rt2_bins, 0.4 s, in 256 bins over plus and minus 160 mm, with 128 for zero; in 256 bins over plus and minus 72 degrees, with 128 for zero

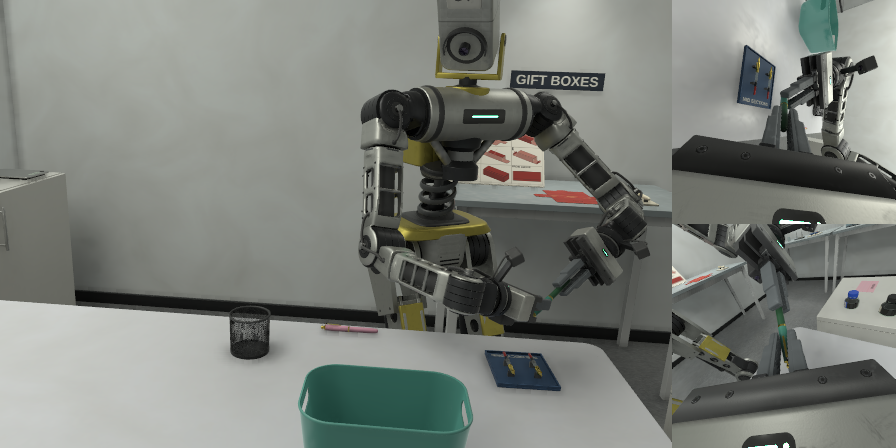R 421 -81 121, -11 96 -25, 99 11 -1, 11. L 415 -20 143, 10 -86 -50, -37 -50 78, 10. Base. Camera 1198 -893 528, -87 42 -25, 43 90 3

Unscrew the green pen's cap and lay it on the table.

0 130 104 114 128 128 128 255 128 128 128 128 128 128 255 128 128 128
